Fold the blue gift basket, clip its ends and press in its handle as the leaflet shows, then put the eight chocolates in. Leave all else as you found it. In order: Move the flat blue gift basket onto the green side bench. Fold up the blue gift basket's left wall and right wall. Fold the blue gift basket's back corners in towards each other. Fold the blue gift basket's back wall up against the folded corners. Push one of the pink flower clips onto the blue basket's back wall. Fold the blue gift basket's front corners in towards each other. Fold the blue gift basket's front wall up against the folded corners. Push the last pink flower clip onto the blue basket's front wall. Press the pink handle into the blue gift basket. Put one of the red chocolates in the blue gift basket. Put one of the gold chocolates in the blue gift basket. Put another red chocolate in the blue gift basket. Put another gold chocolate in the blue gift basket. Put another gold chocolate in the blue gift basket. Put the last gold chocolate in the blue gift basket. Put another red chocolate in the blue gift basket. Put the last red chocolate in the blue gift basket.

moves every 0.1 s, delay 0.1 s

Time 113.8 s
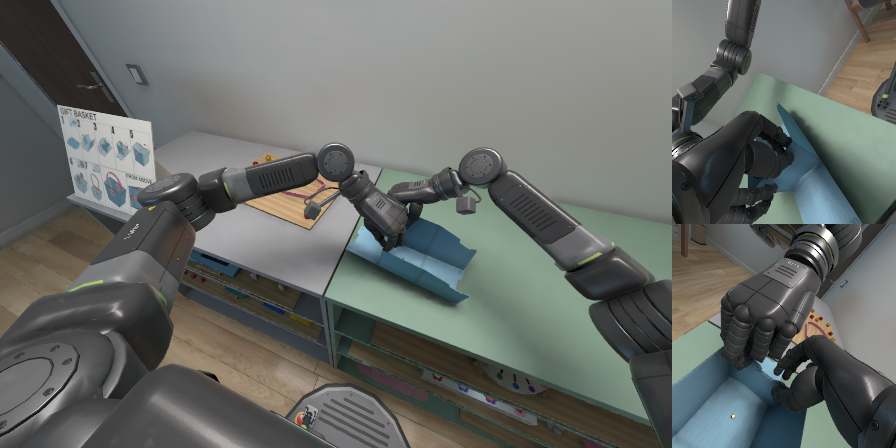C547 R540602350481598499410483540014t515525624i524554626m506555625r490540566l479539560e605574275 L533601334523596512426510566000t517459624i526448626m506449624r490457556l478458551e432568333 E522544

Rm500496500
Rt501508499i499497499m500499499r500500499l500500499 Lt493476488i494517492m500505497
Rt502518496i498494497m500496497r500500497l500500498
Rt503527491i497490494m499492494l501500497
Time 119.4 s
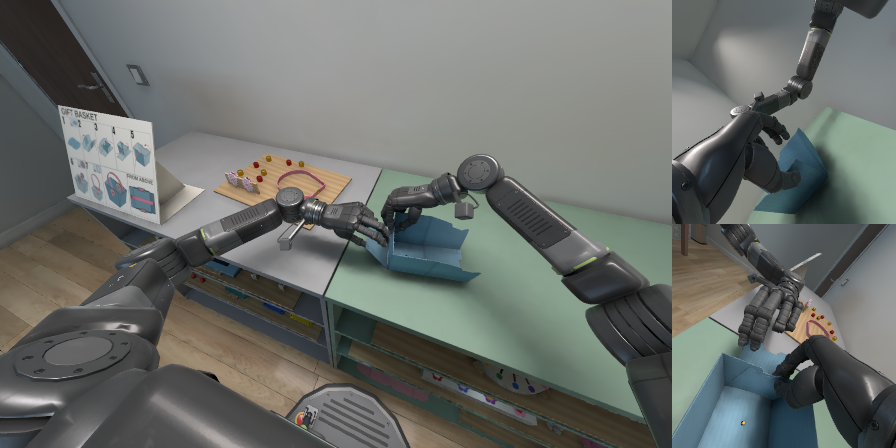C547 R541605350481598499410483540000t515535623i524546624m508549623r490543556l478542551e605575275 L527603337577562486448575541050t515487625i524422625m507422625r490459565l479461560e415593315 E522544

Rt504522491i495487493m497490494
Lt500497499
hold
L505498495501495502500
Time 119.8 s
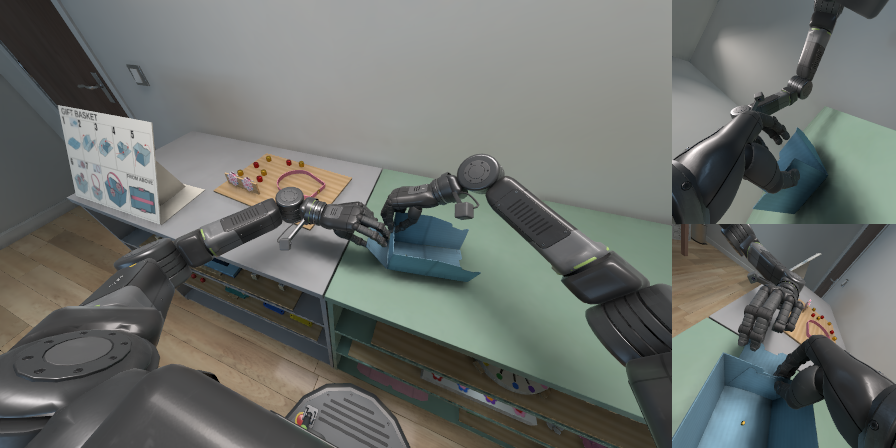C547 R541605350481598499410483540000t514535623i522546624m506549623r490543556l478542551e605575275 L527603337577562486448575541047t515484624i524422625m507422625r490459565l479461560e415593315 E522544

Rt506521492i497488494m499489493 L513495488503486504500t500499500
L517493485505483508500e484480502
L514493488507487511500e490468512
L511495493508492514500
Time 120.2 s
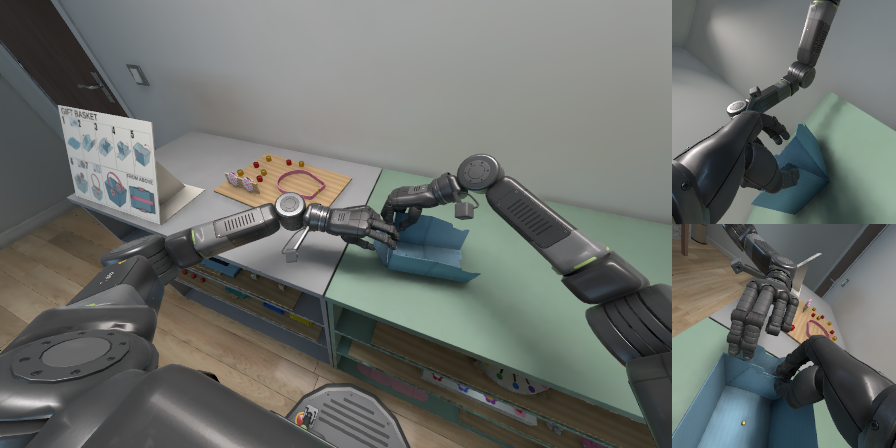C547 R541605350481598499410483540000t514535623i523546624m506549623r490543556l478542551e606575275 L532602334573568501436568535047t515484624i524422625m507422625r490459565l479461560e411589315 E522544

L509497495509494516500
L508499496509494517500t500497500i500501500m500501500
L506500497509493518500t500493500i499503500m500503500r500500499l500500498
L505502498509493517500t501486498i499507499m499507498r500500497
